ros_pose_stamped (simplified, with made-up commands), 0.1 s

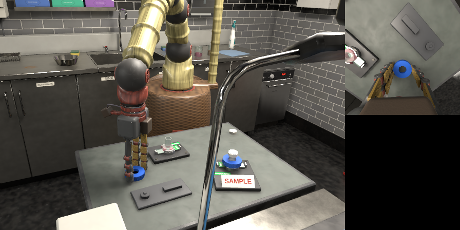R 727 -165 25, 0 0 -100, 94 -35 0, 54. Base. Camera 1378 -98 486, -91 5 -41, 4 100 3
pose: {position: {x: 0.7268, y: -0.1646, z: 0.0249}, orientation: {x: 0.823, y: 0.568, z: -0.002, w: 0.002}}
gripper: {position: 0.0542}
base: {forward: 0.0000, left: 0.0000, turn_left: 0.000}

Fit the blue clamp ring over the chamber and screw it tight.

pose: {position: {x: 0.7273, y: -0.1649, z: 0.0408}, orientation: {x: 0.815, y: 0.579, z: 0.004, w: 0.007}}
gripper: {position: 0.0470}
base: {forward: 0.0001, left: 0.0000, turn_left: 0.000}
